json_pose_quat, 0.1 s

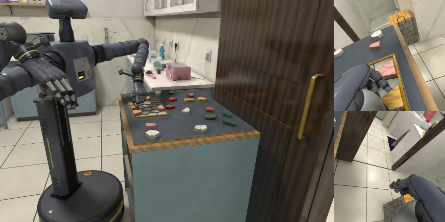R 367 -494 1098, 0 0 -100, 100 0 0, 96, tips 15 -12 123, 21 106 124, 4 106 125, -13 107 122, -28 104 102. L 369 90 882, -15 -15 -98, -65 76 -2, 19, tips 16 -22 124, 15 -67 125, 7 -45 63, -10 -43 56, -22 -42 51. Base. Camera 869 -1061 1334, -25 90 -36, 96 27 1
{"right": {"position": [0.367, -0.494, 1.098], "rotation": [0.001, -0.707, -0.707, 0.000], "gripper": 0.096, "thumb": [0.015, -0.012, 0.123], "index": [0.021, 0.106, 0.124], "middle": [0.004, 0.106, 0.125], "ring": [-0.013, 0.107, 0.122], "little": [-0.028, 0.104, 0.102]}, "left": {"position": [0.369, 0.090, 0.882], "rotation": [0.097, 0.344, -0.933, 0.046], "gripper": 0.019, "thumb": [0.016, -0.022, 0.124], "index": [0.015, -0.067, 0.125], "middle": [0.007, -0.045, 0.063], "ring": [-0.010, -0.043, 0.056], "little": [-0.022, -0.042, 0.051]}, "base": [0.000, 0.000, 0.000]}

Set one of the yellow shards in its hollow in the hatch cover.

{"left": {"position": [0.369, 0.090, 0.880], "gripper": 0.021, "thumb": [0.016, -0.020, 0.124], "index": [0.015, -0.069, 0.125], "little": [-0.021, -0.041, 0.051]}}
